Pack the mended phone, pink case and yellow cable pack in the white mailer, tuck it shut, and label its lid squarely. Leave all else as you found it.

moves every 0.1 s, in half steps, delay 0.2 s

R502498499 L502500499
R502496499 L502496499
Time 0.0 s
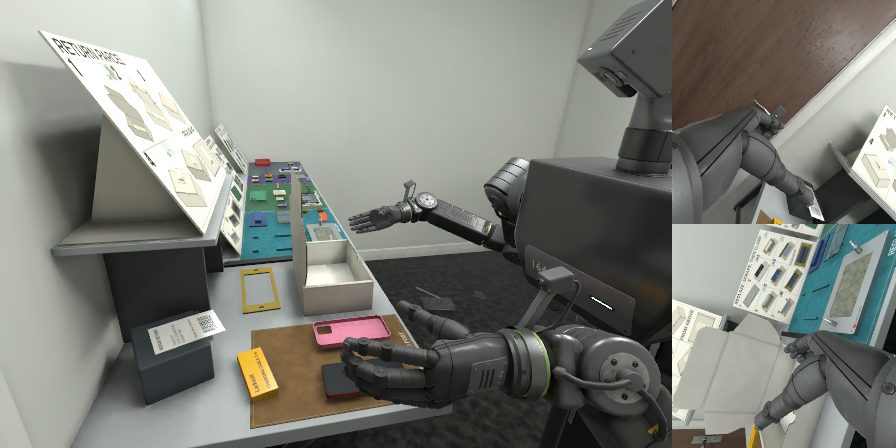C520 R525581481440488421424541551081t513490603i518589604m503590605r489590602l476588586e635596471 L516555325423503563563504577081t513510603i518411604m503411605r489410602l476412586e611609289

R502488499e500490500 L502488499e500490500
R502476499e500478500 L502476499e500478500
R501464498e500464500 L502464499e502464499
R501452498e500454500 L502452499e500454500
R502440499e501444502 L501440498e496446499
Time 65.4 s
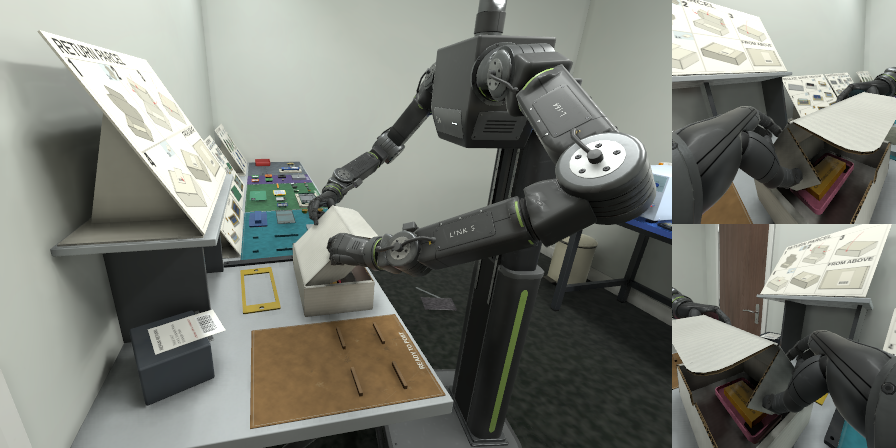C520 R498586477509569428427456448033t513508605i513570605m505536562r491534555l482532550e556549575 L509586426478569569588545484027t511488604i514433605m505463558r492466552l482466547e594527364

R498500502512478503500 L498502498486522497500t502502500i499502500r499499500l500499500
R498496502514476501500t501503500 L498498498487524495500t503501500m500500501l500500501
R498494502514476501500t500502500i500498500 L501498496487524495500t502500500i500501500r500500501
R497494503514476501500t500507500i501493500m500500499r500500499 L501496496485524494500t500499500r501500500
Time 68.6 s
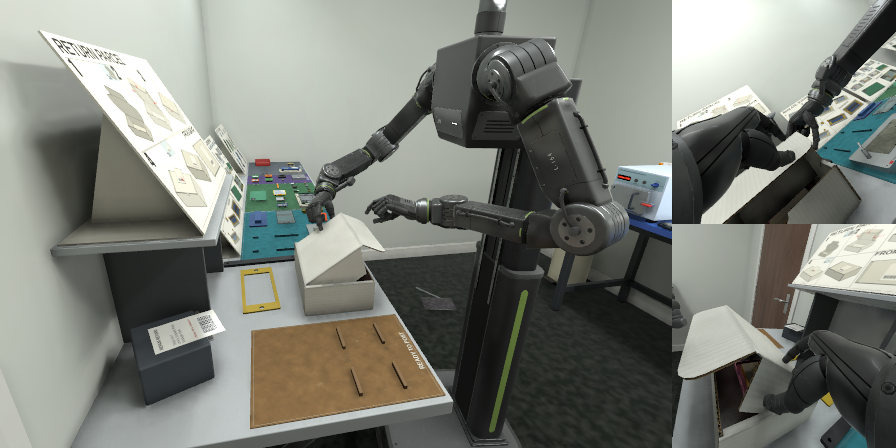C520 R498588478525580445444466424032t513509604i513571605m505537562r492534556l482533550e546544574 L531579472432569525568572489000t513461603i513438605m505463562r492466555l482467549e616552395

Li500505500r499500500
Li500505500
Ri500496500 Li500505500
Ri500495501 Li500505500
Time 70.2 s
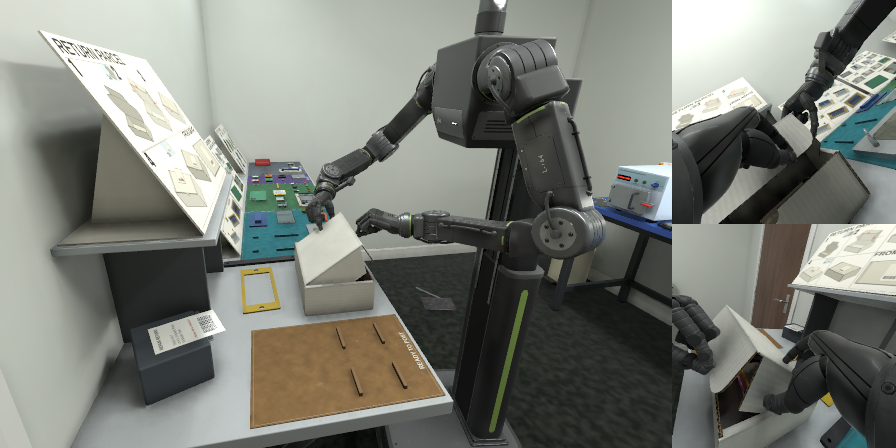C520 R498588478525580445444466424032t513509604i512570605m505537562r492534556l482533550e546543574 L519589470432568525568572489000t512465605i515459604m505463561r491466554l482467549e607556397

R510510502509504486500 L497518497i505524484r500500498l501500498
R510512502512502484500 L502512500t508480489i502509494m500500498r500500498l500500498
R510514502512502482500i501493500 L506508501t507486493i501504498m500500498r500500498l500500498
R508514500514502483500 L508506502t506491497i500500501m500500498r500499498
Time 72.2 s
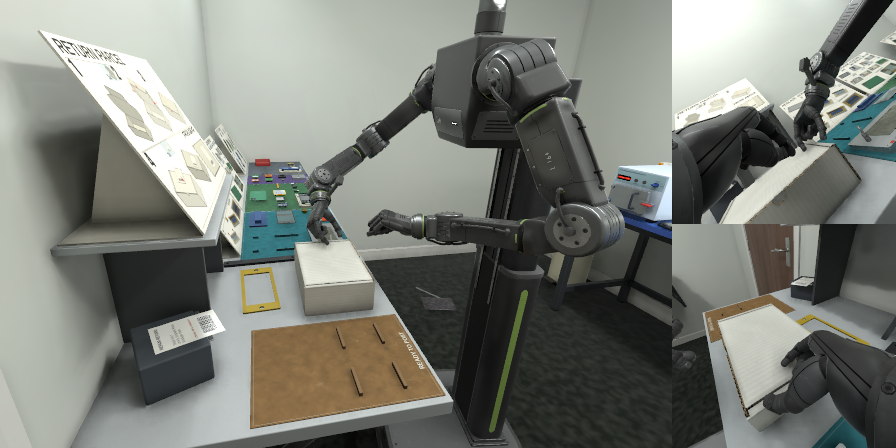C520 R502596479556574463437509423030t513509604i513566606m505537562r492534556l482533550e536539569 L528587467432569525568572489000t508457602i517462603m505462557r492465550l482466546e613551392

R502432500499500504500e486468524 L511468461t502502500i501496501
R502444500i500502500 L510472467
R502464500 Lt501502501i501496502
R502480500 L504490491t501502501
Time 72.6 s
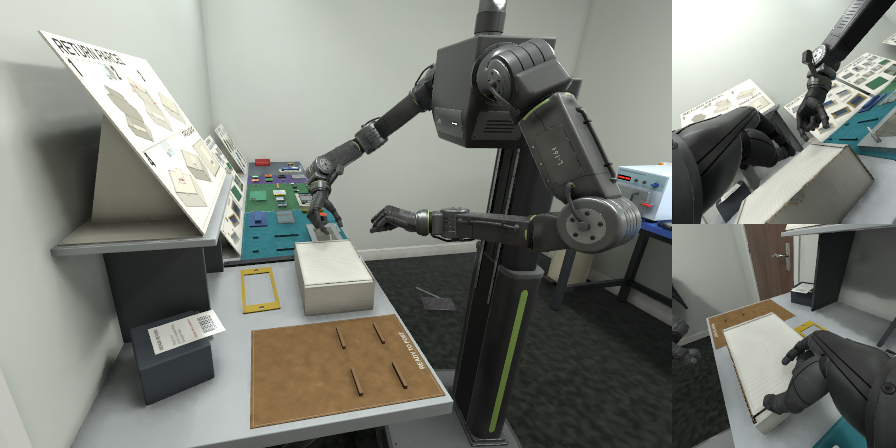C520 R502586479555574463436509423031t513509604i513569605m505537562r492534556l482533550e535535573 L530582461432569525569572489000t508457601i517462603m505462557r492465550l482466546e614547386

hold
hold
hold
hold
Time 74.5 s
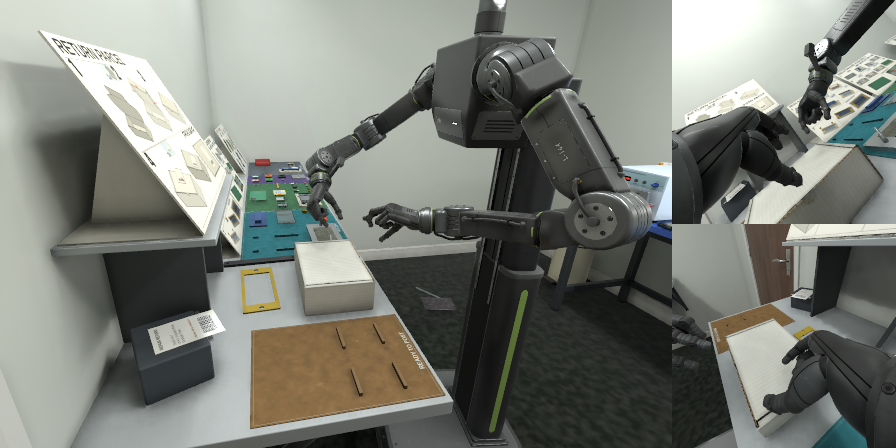C520 R502583479555574462436508423032t513509604i512570606m505537562r492534556l482533550e534534573 L530581459432569525568572489065t510500606i521418607m504427605r492466554l482466547e614545384

Ll500501503
Lm500496500
Rt500502501 Lt500499500i500501500m500500499
Rt500506501i500496500 L492500492500496500500t501494501i499506500m500507499
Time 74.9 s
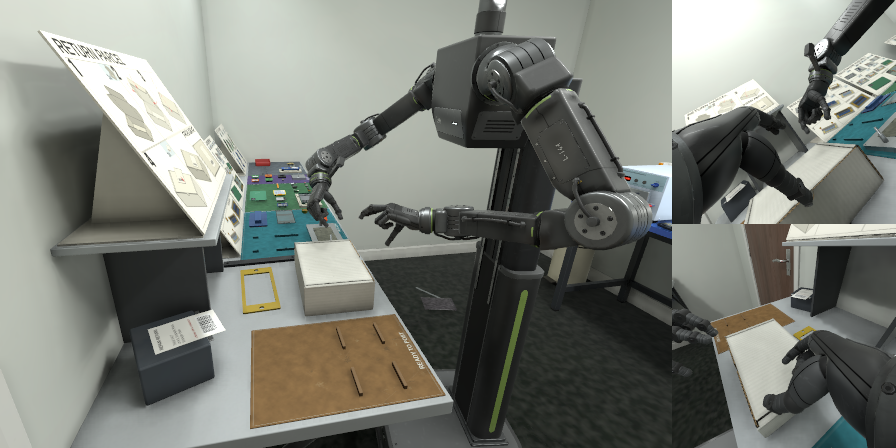C520 R502583479555574462436508423032t513509604i512570606m505537562r492534556l482533550e534534573 L530581459432569525568572489081t512511603i521413605m505411606r492467555l482467549e614545384

R499498504500502498500 L477500482498492500500t501488501i499511500m500512500
R497498505502506498500t500504500i500495500 L451502464498484498500t501485501m500513500
R492498508503510497500t500504500i500495500 L428504447497476497500t500487500i500509499m500513500
R489496512503512497500t500501500i500497500 L405504429497468497500t500488500i500511500m500512500
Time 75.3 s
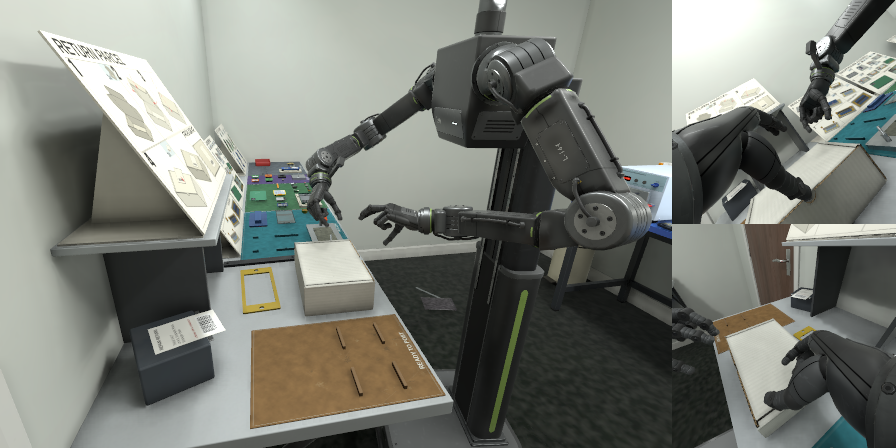C520 R502583479555574462436509424025t513514605i513566606m505537562r492534556l482533550e534534573 L528581457431569523569572490068t513502604i520423606m505420605r492467555l482467550e613546384

R487496513505514495500t500510498i501490498m500500499r500500499l500500499 L392504418497462497500t500487500i500512500m500512500
R486496515505514495500t500501500i500498500m500500501r500499500l500499500 L383504410497458495500t500494500i500507500m500510500e447530519
R486496515505516495500t501511498i501489498m500500499r500500499l500500499 L382504405495456495500t500496500i500505500m500505500
R486496517505516495500t500498501i500502501m500500501r500500501l500500501 L384504399495454495500t500497500i500503500m500503500
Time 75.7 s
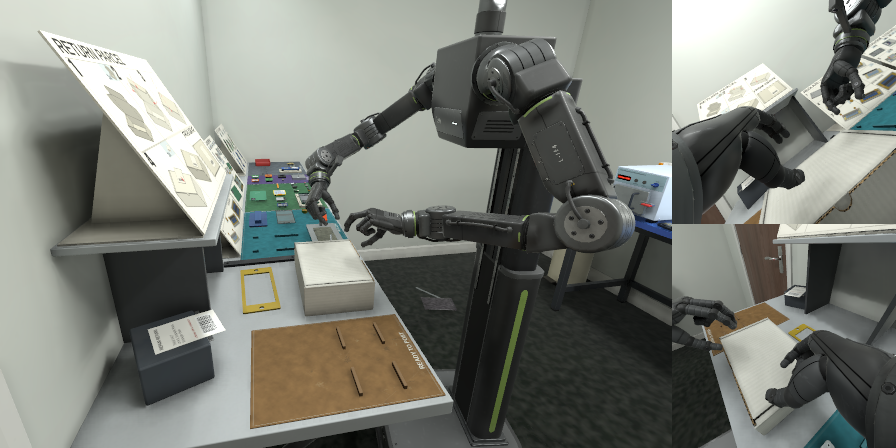C520 R500582481554574460431512428015t513520604i513559605m505537562r492534555l482533549e534533575 L512582446430570511571571501038t513486605i520435605m505435605r492467555l482467550e608550387

R486494517505516495500t500497500 L384504396495452495500t500499500i500501500m500501500
R485494519505518495500 L390504391495450495500t501490498i500505499m500506499r500500499l501500499
R485496519506518493500 L392504387495448495500t500498500i500501500m500501500r500499500l501500500
R485496521508520494500r500500499 L397506386493446494500m500499500
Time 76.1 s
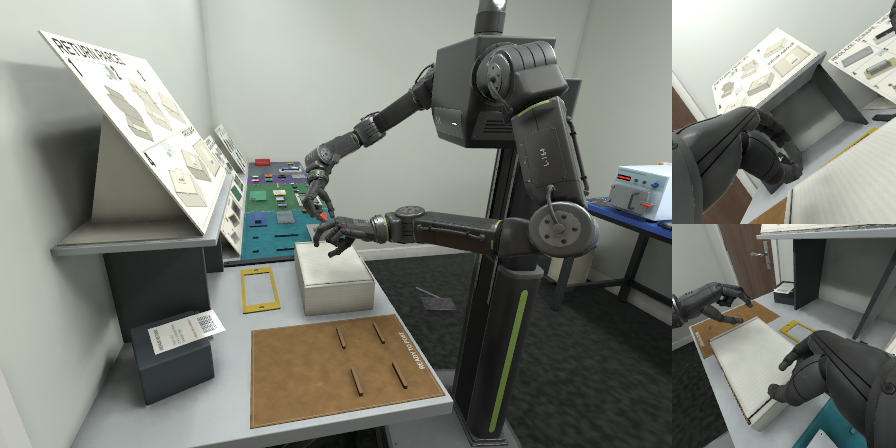C520 R497582483553574458426516435016t513519604i513559606m505536563r492534556l482533550e534531577 L493583429431572492571569517032t513483604i520439605m505439605r492467555l482467550e597554391

R484496523508520494500 L401510385493446494500t499503501r500500501
R484496525508520494500 L406520392495452495500
R484496525508520494500 L410530401497462495500
R486494524505518495500 L416544417498476498500
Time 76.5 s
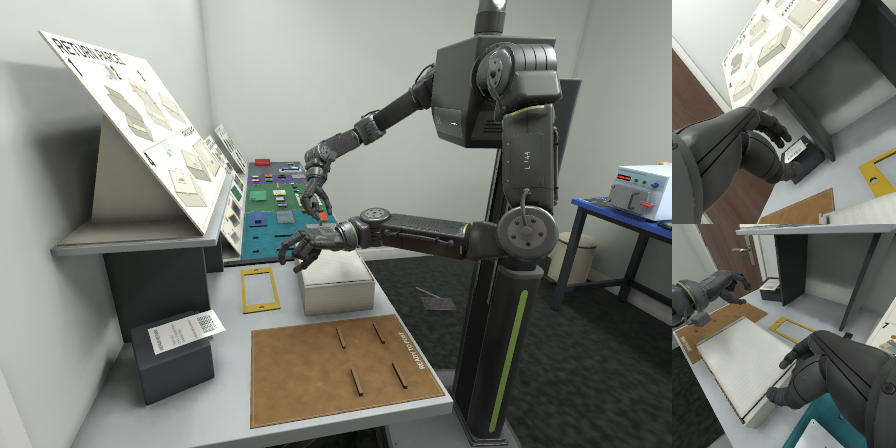C520 R494581487551573455420521444018t513518604i513560606m505537563r492534555l482533550e535529579 L477585410439574471565568535029t513481605i520440605m505439605r492466556l482467550e584558397

R487496522505516495500 L421552431
R490496518505514495500 L432552446
R493496515505512497500 L446544459
L465530474
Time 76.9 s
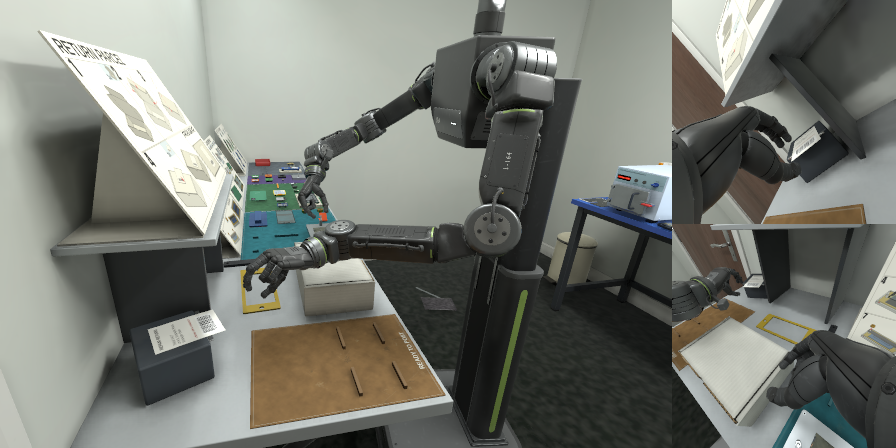C520 R491581490549573452415525453018t513518604i513560606m505537563r492534555l482533550e535528581 L463592396445574462561567542029t513482605i520440605m505439605r492466556l482467550e572558401

L482516488
hold
hold
hold
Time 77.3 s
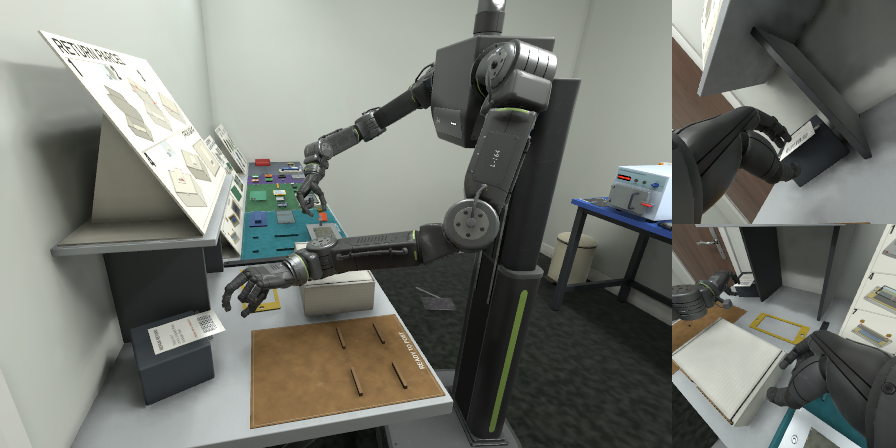C520 R490580492547574452414527457018t513518604i513560606m505537563r492534555l482533550e536527581 L457597392445574462561567543030t512482605i520440605m505439605r492466556l482467550e567557403

hold
L488502491
L475504482498498500500
L463504473
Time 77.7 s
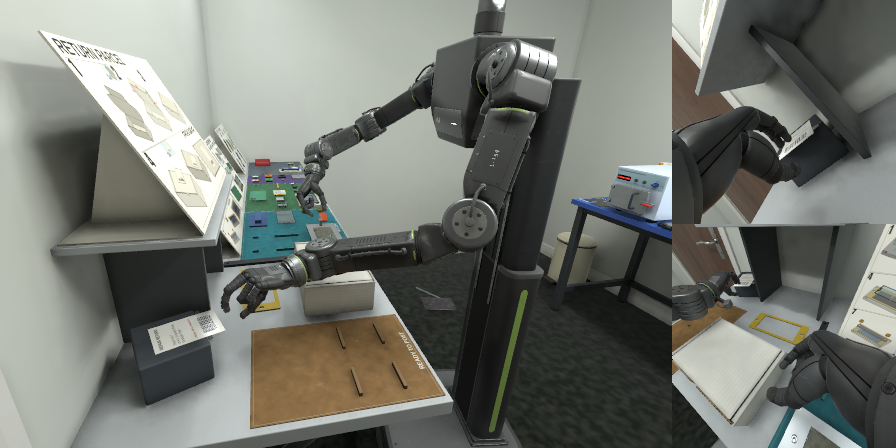C520 R490580492547574452414527457018t513518604i513560606m505537563r492534555l482533550e536527581 L457597392445574462561567543030t512482605i520440605m505439605r492466556l482467550e566557403

L460504470
L461504473500500498500
L467500476t500496500i500503500m500502500
L477496482t500494500i500505500m500504500
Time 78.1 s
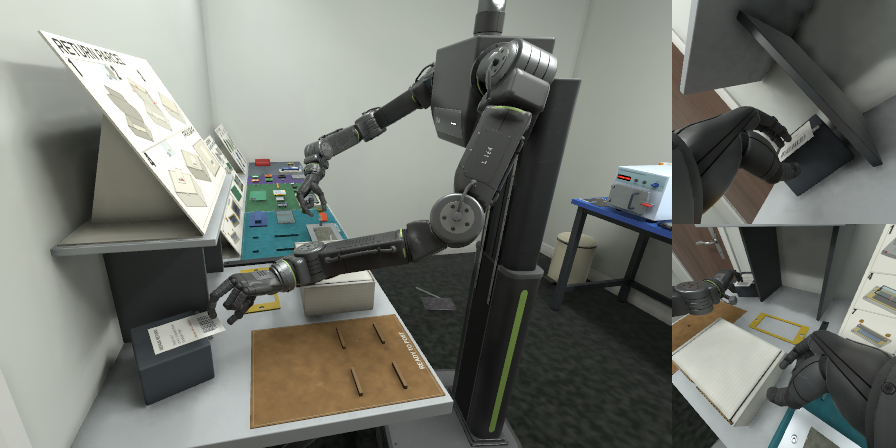C520 R490580492547574452414527457018t513518604i513560606m505537563r492534555l482533550e535527581 L450598387445574461561567542030t512482605i520440605m505439605r492466556l482467550e559554404

L488492489t500494500i500505500m500504500
L497490495t500495500i500505500m500504500
L500490498t500496500i500505500m500504500
L502490500t500495500i500505500m500504500
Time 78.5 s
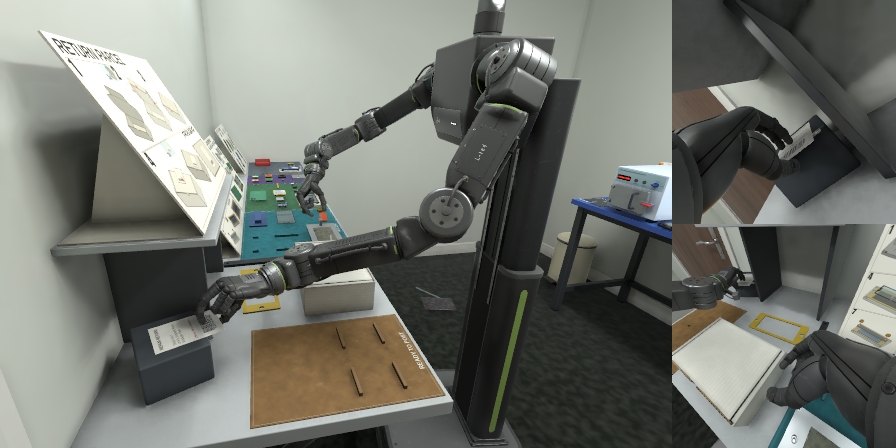C520 R490580492547574452414527457018t513518604i513560606m505537563r492534555l482533550e536527581 L447598385446575461561567543018t513475605i520445605m505444605r492466556l482467550e556553405

L502490500t500495500i500505500m500504500
L502490500t500495500i500505500m500504500
L502490498t500495500i500506500m500504500
Lt500495500i500506500m500504500
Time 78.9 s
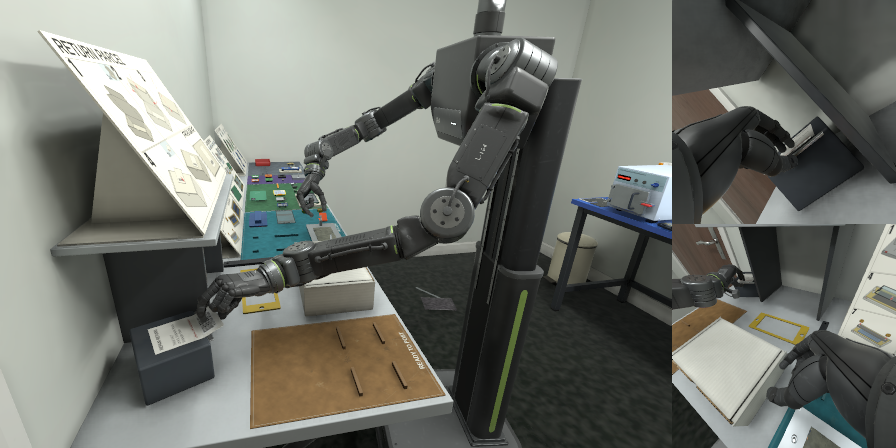C520 R490580492547574452414527457018t513518604i513560606m505537563r492534555l482533550e536527581 L447597385446575461561567543007t513470605i520451606m505449605r492466556l482467550e556553404

L502492500t500495500i500505500m500504501
L507482504i500502499m500505500
L512470509m500505500
L529456519499504504500t500495498i499505498m500501499
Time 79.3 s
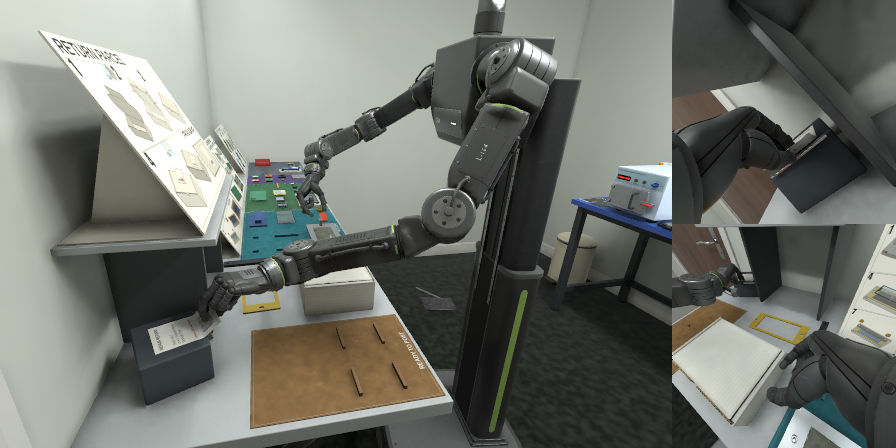C520 R490580492547574452414527457018t513518604i513560606m505537563r492534555l482533550e536527581 L447595385446575461561567543000t513467605i521455606m505454606r492466556l482467550e557553404

L546448531497508505500t501490496i499505498m500502498r500500499l500500499
L562442541496510507500t502485494i499504498m500504497r500500497l500500498e571510461
L573444550496514509500t502483494m499506497
L578448561495516511500t502484494l501500498
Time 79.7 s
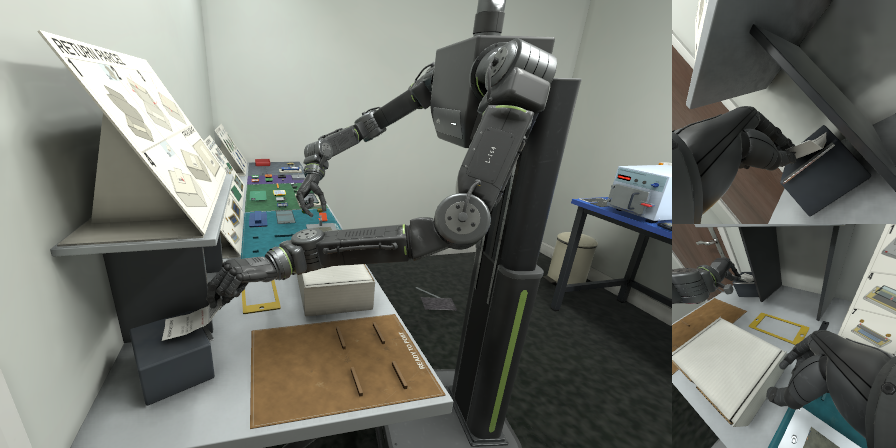C520 R490580492547574452414527457018t513518604i513560606m505537563r492534555l482533550e536527581 L453588389443573462561568540000t512466605i520459605m506454605r492466555l482467549e565555400

L582452574495518511500r500500498l501500498
L582458589495518511500t503485495r500500498
L584464601495518511500r500500498l500500498
L583470611495518513500
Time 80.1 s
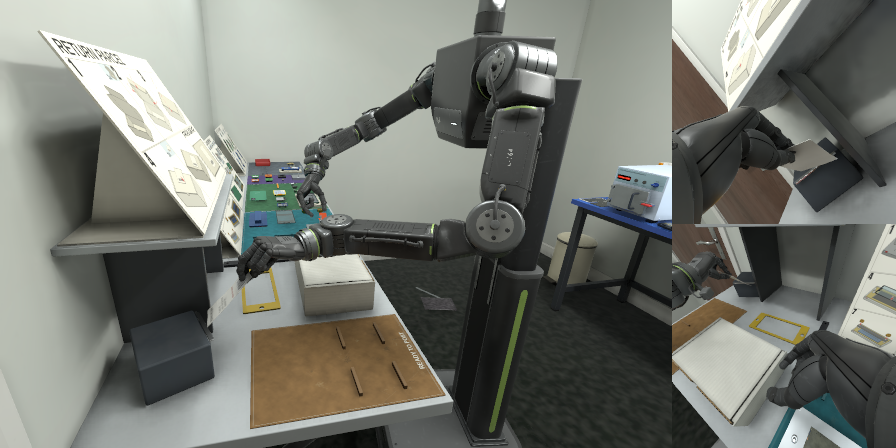C520 R490580492547574452414527457018t513518604i513560606m505537563r492534555l482533550e536528581 L465580400436569466561573533000t512465605i520459605m505454605r492466552l483467547e577556395

L584474616495518513500m500506497r500500498l500500498
L582480615495518513500
L579486612495518511500r500500498l500500498
L577494610497516512500
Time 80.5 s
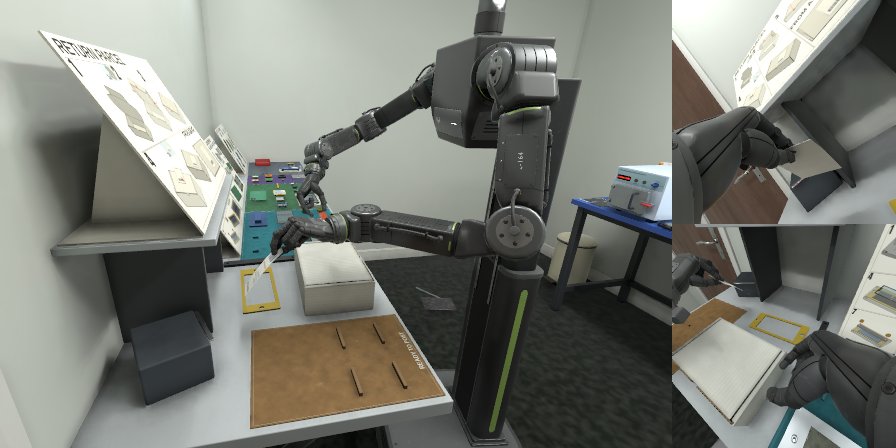C520 R490580492547574452414527457018t513518604i513560606m505537563r492534555l482533550e535528581 L477575418429564471559577525000t512465605i520459605m505454605r492467550l482467545e587558397

L576500608497516512500
L574504605498516510500r499499499l500499499
L571508602496516509500
L569510600496514509500
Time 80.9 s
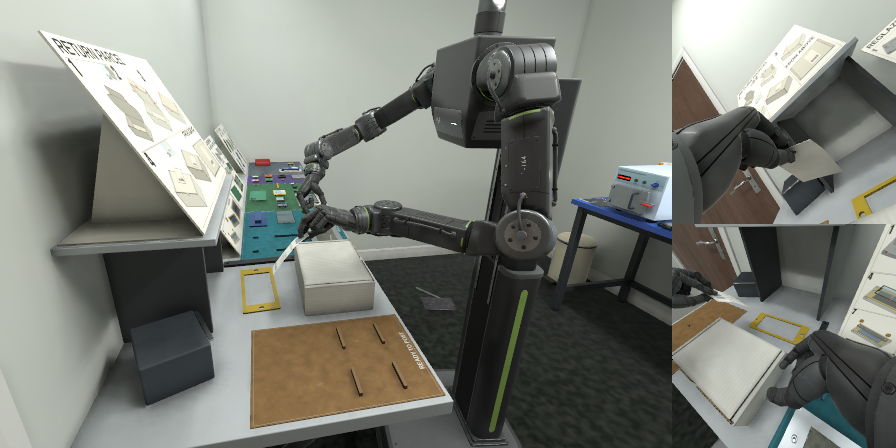C520 R490580492547574452414527457018t513518604i513560606m505537563r492534555l482533550e535528581 L489575435423559476556581518000t512465605i520459605m505454605r492466548l482467544e594560402

L568512596496514509500e522508530
L559510583498512508500r500499499l500499500
L548510568499510506500
L531506542499508504500
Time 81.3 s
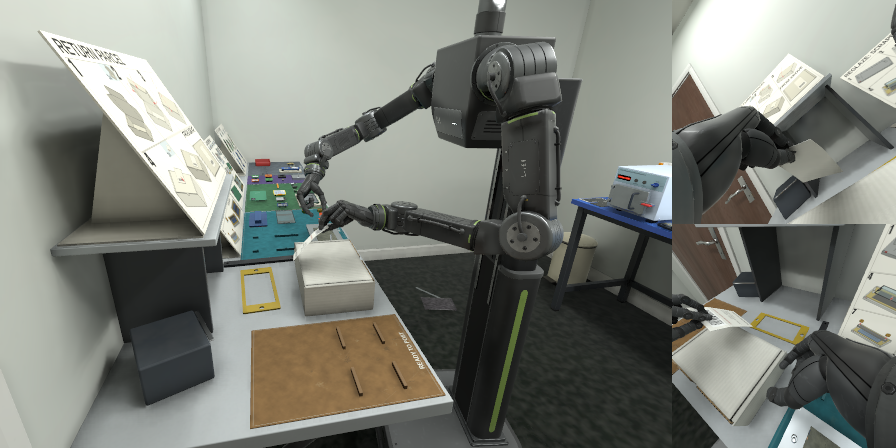C520 R490580492547574452414527457018t513518604i513560606m505537563r492534555l482533550e535527581 L499576451419555480553584512000t512465605i520459605m505454605r491466548l482466543e599562407

L517502522
hold
hold
hold
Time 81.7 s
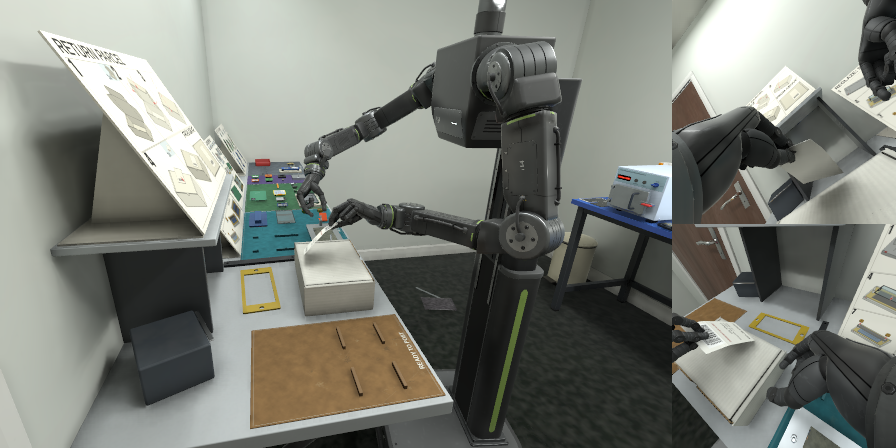C520 R490580492547574452414527457018t513518604i513560606m505537563r492534555l482533550e535527581 L503577457417553483552585510000t512465605i520459605m505454605r491465547l482465543e600562409

hold
L502500498504498501500
L502502498508496502500t504485494r500499500
R502500500 L502502498510494502500
L502502500512494503500
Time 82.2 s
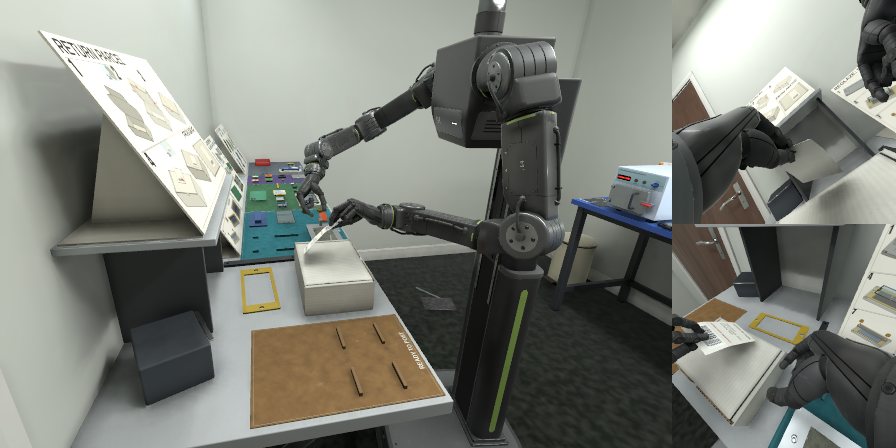C520 R490580492547574452414527457018t513518604i513560606m505537563r492534555l482533550e535527581 L503577457417553483552585511000t512465605i520459605m505454605r492465547l482465543e600562409

L502502500512494503500
L502502500512494503500
L502502498512494503500
L502502498512494503500
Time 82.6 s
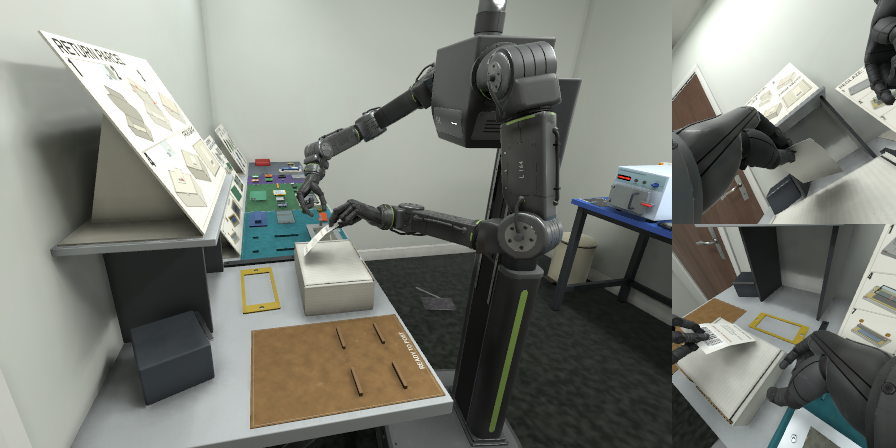C520 R490581492547574452414527457018t513518604i513560606m505537563r492534555l482533550e535528581 L503578457417553484551584518000t512465605i520459605m505454605r492464547l482465543e600563411

R502500500 L502502498512494503500
L502502498512494503500
L502502500512494503500
L502502500512494503500
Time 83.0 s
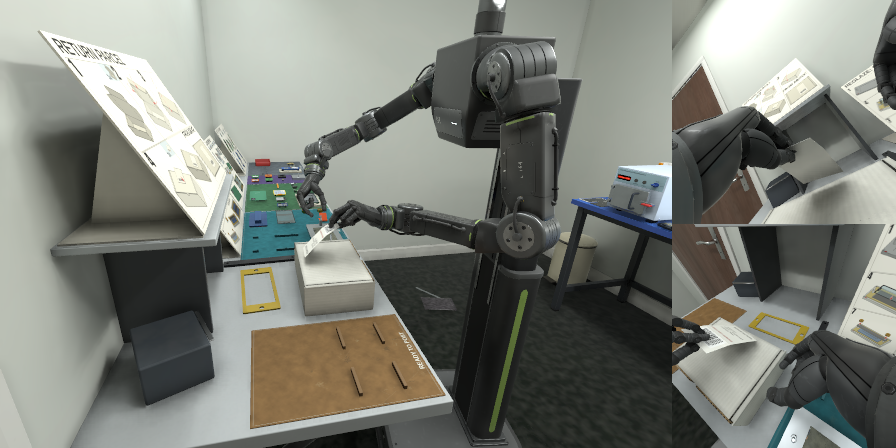C520 R490581492547574452414527457018t513518604i513560606m505537563r492534555l482533550e536528581 L503578457417553484549584525000t512465605i520458605m505454605r492464547l482465543e600563413

L502504500510494500500
L502504498510494500500
R504500493 L504512499510494502500
R504504484 L508518500510496502500e510502519
